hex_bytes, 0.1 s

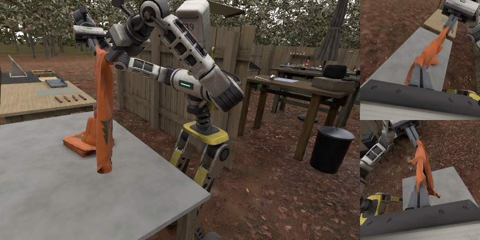R -321 40 809, 48 61 -63, -79 0 -61, 3. L -209 45 639, -69 57 44, 54 0 84, 4. Base. Camera 1347, 2 35 94, 100 -6 0

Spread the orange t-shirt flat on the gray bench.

800800800800800800FFF800800800800800800F34800800800
